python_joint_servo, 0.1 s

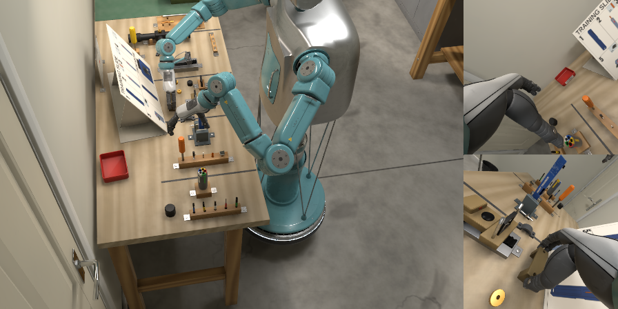R joints 61 35 -81 69 105 -49 -67, 493 -152 855, 1 2 -100, 12 99 2, 65, tips 15 6 125, 24 86 125, 6 86 125. L joints 52 49 -30 127 50 -103 47, 456 258 1133, 0 0 -100, -100 0 0, 96, tips 15 12 123, 21 -106 124, 4 -106 125. Torso joints 389. Base. Camera 530 1354 2375, -12 -61 -78, -99 17 2
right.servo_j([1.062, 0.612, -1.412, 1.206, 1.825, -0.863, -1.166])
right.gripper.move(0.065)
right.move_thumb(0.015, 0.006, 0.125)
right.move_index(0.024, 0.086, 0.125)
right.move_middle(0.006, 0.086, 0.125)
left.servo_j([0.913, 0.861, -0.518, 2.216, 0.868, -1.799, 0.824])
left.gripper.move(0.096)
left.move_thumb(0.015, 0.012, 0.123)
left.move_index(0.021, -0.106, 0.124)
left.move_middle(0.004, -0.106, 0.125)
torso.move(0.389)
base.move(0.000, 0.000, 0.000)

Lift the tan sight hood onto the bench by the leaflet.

right.servo_j([1.062, 0.613, -1.412, 1.207, 1.825, -0.863, -1.165])
right.gripper.move(0.066)
right.move_thumb(0.015, 0.005, 0.124)
right.move_index(0.024, 0.087, 0.125)
right.move_middle(0.006, 0.087, 0.125)
